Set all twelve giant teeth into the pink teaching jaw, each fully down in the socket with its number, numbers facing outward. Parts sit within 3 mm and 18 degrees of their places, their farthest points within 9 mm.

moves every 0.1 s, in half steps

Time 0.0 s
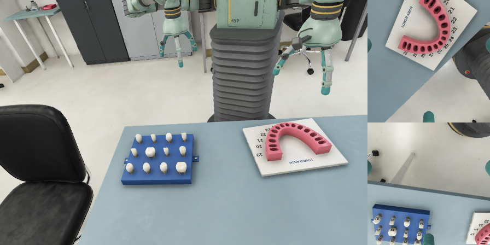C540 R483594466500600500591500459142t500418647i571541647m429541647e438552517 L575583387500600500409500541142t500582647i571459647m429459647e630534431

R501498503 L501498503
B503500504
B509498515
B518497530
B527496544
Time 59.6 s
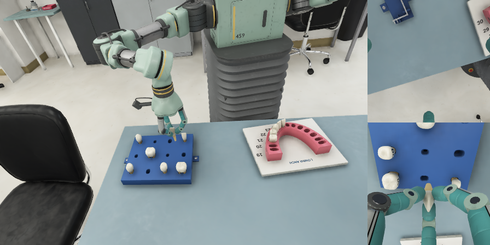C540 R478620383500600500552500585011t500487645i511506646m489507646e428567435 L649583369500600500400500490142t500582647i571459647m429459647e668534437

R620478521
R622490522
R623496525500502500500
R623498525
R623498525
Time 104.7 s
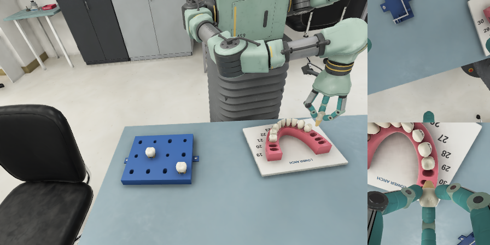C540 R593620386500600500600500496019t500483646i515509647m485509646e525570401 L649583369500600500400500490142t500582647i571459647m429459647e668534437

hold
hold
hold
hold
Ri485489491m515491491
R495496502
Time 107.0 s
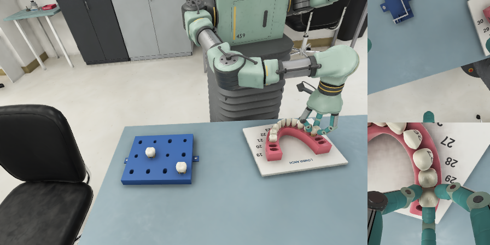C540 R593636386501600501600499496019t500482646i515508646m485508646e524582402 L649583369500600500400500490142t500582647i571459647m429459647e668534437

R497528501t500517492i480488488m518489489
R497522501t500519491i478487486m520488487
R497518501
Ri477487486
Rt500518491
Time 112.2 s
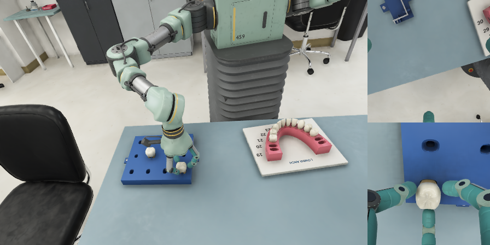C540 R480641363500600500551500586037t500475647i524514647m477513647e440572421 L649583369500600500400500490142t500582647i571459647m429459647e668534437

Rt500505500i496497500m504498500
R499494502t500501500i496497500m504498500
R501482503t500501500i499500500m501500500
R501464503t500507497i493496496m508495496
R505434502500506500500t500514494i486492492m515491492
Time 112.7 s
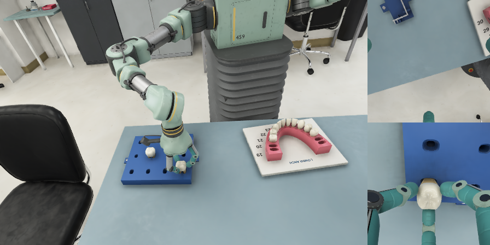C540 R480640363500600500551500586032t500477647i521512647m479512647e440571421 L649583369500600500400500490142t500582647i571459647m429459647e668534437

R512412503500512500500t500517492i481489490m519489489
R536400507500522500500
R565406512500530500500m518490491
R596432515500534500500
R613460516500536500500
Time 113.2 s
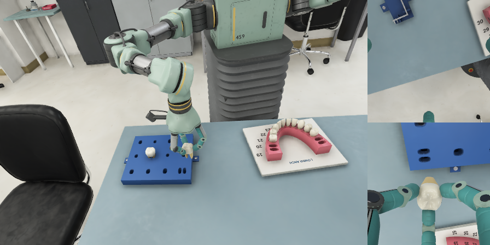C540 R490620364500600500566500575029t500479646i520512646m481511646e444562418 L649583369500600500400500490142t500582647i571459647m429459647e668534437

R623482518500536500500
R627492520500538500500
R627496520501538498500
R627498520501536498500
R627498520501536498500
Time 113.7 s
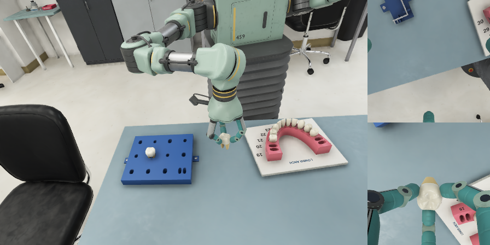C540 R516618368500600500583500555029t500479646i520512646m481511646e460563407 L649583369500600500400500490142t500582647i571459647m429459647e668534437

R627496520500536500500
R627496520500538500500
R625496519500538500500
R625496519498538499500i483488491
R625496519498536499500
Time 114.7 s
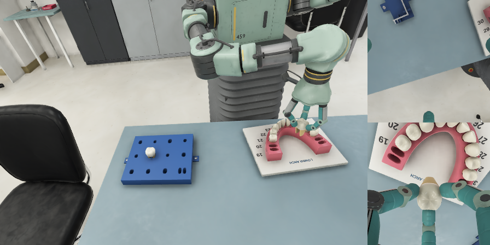C540 R577617376500600501600500497029t500479646i520512646m481511646e511568398 L649583369500600500400500490142t500582647i571459647m429459647e668534437

R602502517498530499500
R579508514498524499500
R557512510498518499500
R530510507498512499500
hold
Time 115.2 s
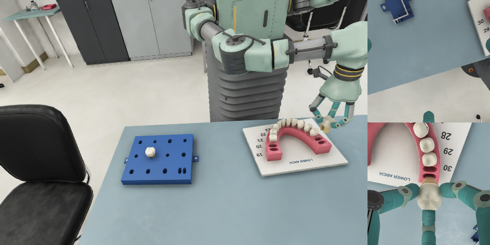C540 R595619378500600500598500480029t500479646i520512646m481511646e529569402 L650583369500600500400500490142t500582647i571459647m429459647e668534437

hold
hold
hold
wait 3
R495498502
hold
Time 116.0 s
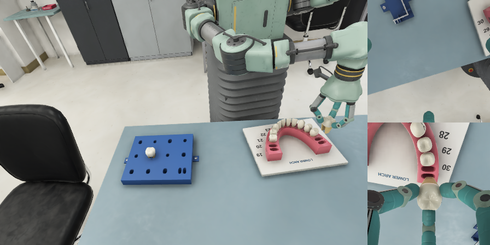C540 R596620378500600500598500478029t500479646i520512646m481511646e529569402 L649583369500600500400500490142t500582647i571459647m429459647e668534437

hold
R497496503
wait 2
R497506501
R497516501
R497530501499500502500
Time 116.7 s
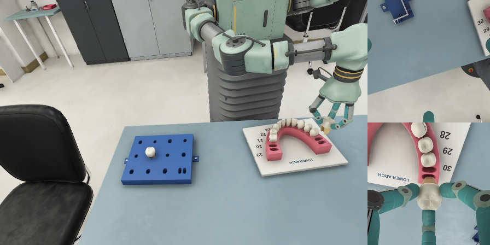C540 R595621378500600500598500478029t500479646i520512646m481511646e529570402 L649583369500600500400500490142t500582647i571459647m429459647e668534437

R497540501
R497546503
R497546503
R497538503
R497530501
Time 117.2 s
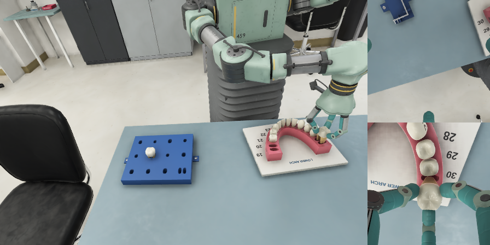C540 R595631378499600500598501478029t500479646i520512646m481511646e529577403 L649583369500600500400500490142t500582647i571459647m429459647e668534437

R498516504
R498506504i483488491m517489491
hold
hold
R497510501t500523488i473483483m526484483
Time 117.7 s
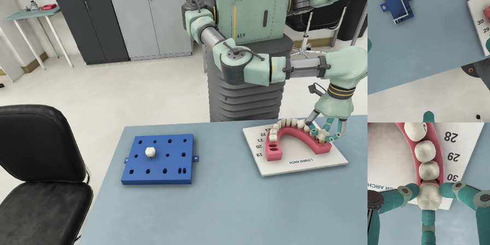C540 R595634378499600499598501478028t500479646i520512646m481511646e529578403 L649583369500600500400500490142t500582647i571459647m429459647e668534437

R497518501t500530482i466479474m534480474
R497526501i465478473m534480474
R498528504e505512502
R498530504
R497528503
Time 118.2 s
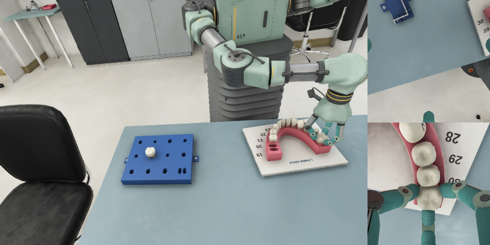C540 R595638378499600499598501478027t500479646i520512645m482510645e529580403 L649583369500600500400500490142t500582647i571459647m429459647e668534437

R497530503i465480474m535481474
R497534503
hold
R497534503
hold
hold
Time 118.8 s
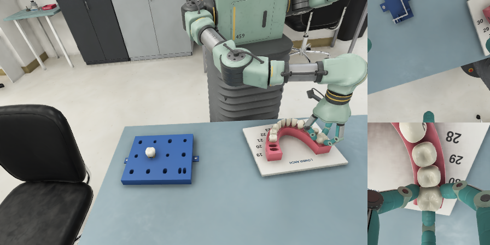C540 R595638378500600499598500479027t500480645i520512645m482510645e530581403 L649583369500600500400500490142t500582647i571459647m429459647e668534436

R497518503t500523488i472483483m527484482
R497506503t500508497i490494496m510494496
R497504503t500499500i500500501m500500501
R497502503t500498500i501501500m499501500
R496488505t500498500i502502500m498502500
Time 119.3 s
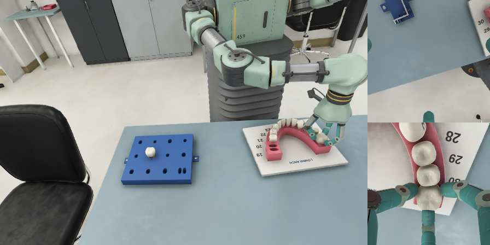C540 R595638378499600499598501479031t500477646i522512645m480511646e529580403 L650583369500600500400500490142t500582647i571459647m429459647e668534436

R492472503t500497500i503502500m497502500
R480446504t500494500i505503500m495503500
R461432504t500495501i503501501m495503501
R428440505t500496501
R397460504500498500500i501500501
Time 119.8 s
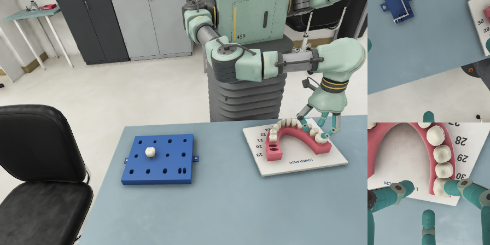C540 R587627378499600499598501478044t500470646i526515646m474515646e522574400 L650583369500600500400500490142t500582647i571459647m429459647e668534437

R378480504
R372490506
R372496506503498499500
R374498507502496501500
R372498506
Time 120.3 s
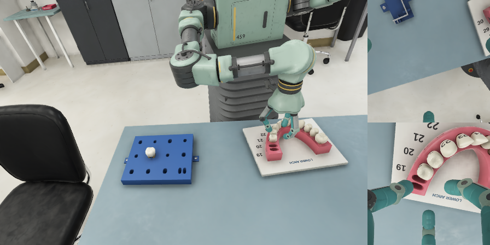C540 R558626379500600499598500481045t500470647i526515646m474515647e493574398 L649583369500600500400500490142t500582647i571459647m429459647e668534437

R374498507
R372498506500498500500
R373498504
R373498504500498500500
R375498505502498501500
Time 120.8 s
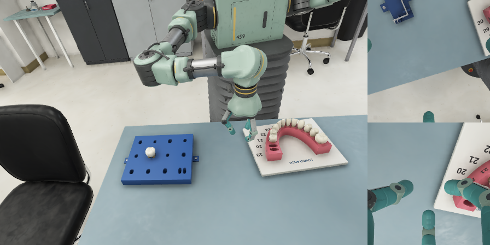C540 R529626380500600499598500482045t500470647i526515646m474515647e466573405 L649583369500600500400500490142t500582647i571459647m429459647e668534437

R374498507502496501500
R373498504
R373498504
R375498505500498500500
R374498507
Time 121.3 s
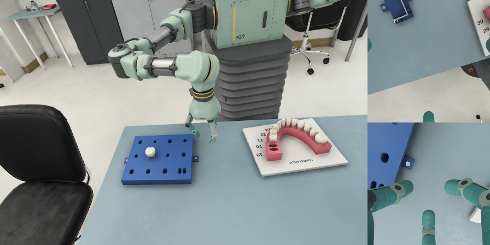C540 R503626381500600500599500484045t500470647i526515646m474515647e443571419 L649583369500600500400500490142t500582647i571459647m429459647e668534437

R374498507500496500500
R375498505
R375496505
R377498506500498500500
R377500506
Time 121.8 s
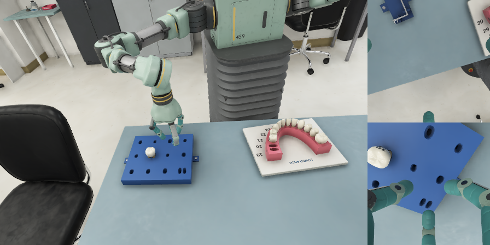C540 R471626382501600500599499487045t500470647i526515646m474515647e427569435 L649583369500600500400500490142t500582647i571459647m429459647e668534437

R379510505500498500500
R388524505499498502500
R419546505
R452560505
R481562503
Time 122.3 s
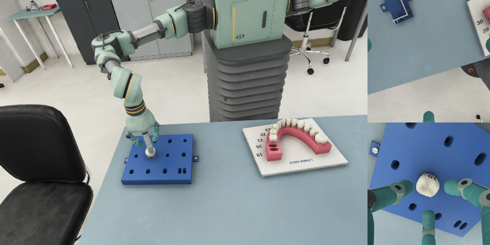C540 R451635382500600500599500488045t500470647i526515646m474515647e421571446 L649583369500600500400500490142t500582647i571459647m429459647e668534437

R496550500
R502528501
R501510503500500500500
hold
hold
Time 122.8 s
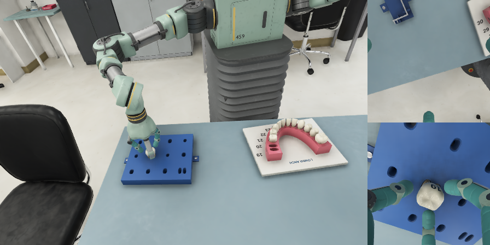C540 R451641382500600500599500488045t500470647i526515646m474515647e421573446 L649583369500600500400500490142t500582647i571459647m429459647e668534437

hold
hold
hold
R504496502
R506496501
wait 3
R501500503t500504500i497498500m504498500
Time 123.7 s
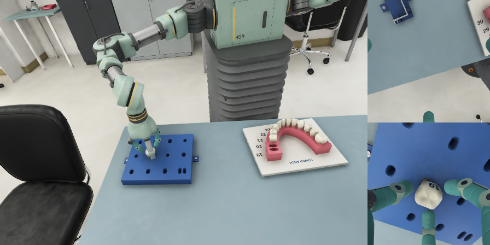C540 R451641382500600500599500488045t500470647i526515646m474515647e421573446 L649583369500600500400500490142t500582647i571459647m429459647e668534437

Rt500505500i496498500
Rt500505500i496498500m504498500
R501498503t500505500i496498500m504498500
Rt500505500i496498500m504497500
R501496503t500505500i496498500m504497500
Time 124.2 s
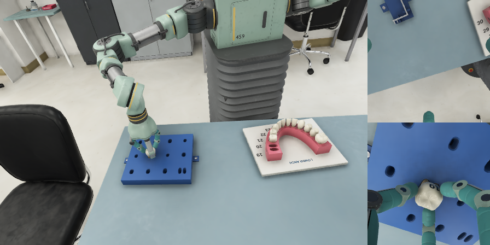C540 R451641382500600500599500488033t500476647i522513646m479512647e421573446 L649583369500600500400500490142t500582647i571459647m429459647e668534437

R501482503t500499500i499499500m500500499
R501464503500498500500t500506497i493496497m508496496
R504434502500492500500t500512495i486492493m515491493
R513412501500484500500t500514494i484491492m517490492
R535402500500472500500t500510496i487493494m513492494
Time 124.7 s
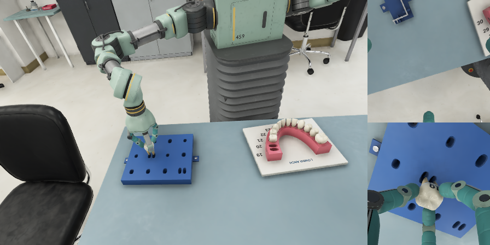C540 R452631382500600500600500492029t500479646i520511646m481511646e421570446 L649583369500600500400500490142t500582647i571459647m429459647e668534437

R560410498500462500500t500510496
R586432495500456500500
R601458495500456500500t500512495i485492493m515491493
R613480494500454500500t500510496i487493494m513492494
R616490495500454500500
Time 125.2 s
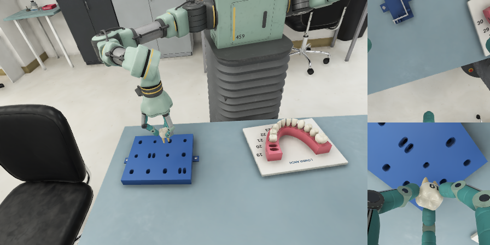C540 R468618381500600500598500521029t500479646i520511646m481511646e427565436 L649583369500600500400500490142t500582647i571459647m429459647e668534437

R617496493500454500500
R616496495500456500500
R616496495500456500500
R616496495500454500500
R617496493500454500500
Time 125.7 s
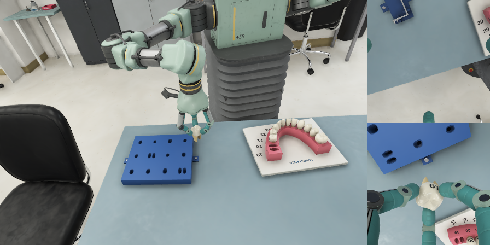C540 R497617379500600500582500558029t500478646i520511646m481511646e441565421 L649583369500600500400500490142t500582647i571459647m429459647e668534437

R617496493498454499500
R616496495499456497500
R616498495501456498500
R614498494500456500500
R614496494500454500500
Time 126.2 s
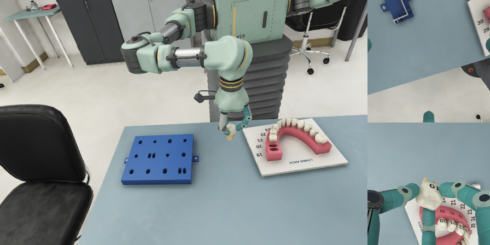C540 R524618377500600501556500583029t500478646i520511646m481511646e461563407 L649583369500600500400500490142t500582647i571459647m429459647e668534437

R614496494498454499500
R614496496498456499500
R606500497500458500500
R596500497501462498500
R574508496499470497500
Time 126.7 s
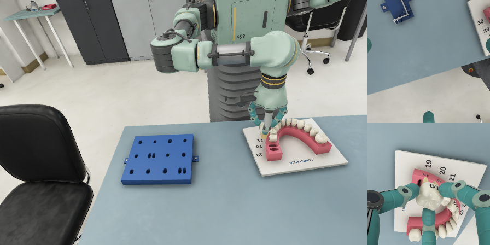C540 R550618376499600501524500597029t500478646i520511646m481511646e484561399 L649583369500600500400500490142t500582647i571459647m429459647e668534437

R554512498498476499500
R529510500
hold
R499498502
hold
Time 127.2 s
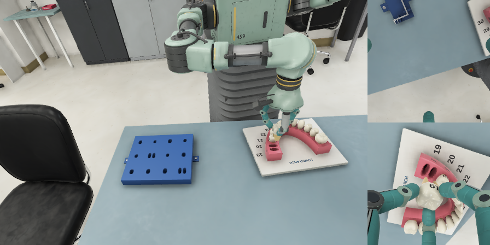C540 R557620375500600500514500599029t500478646i520511646m481511646e491562398 L649583369500600500400500490142t500582647i571459647m429459647e668534437

R497498503
hold
hold
R495498502
hold
Ri486493494m512492495
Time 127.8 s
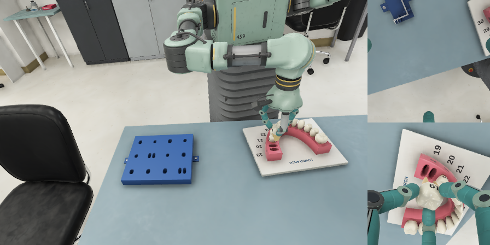C540 R557620375500600500514500599029t500478646i520511646m481511646e490562398 L649583369500600500400500490142t500582647i571459647m429459647e668534437

R497498503
hold
hold
R499506502501498498500
R499518502502500496500
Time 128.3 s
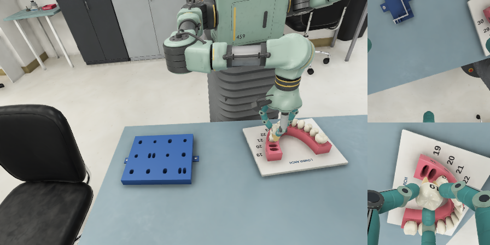C540 R557620375500600500514500599029t500479646i519512646m480511647e490562398 L649583369500600500400500490142t500582647i571459647m429459647e668534437

R499532502
R497540501499500497500m514493494
R497544501
R497546503
R498540504
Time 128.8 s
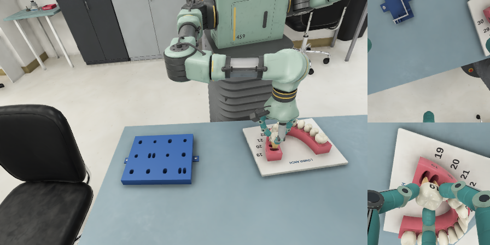C540 R557628375502600500514500599029t500479646i519512646m480511647e489569398 L649583369500600500400500490142t500582647i571459647m429459647e668534437

R498532504
R499516502
hold
hold
R497500503
hold
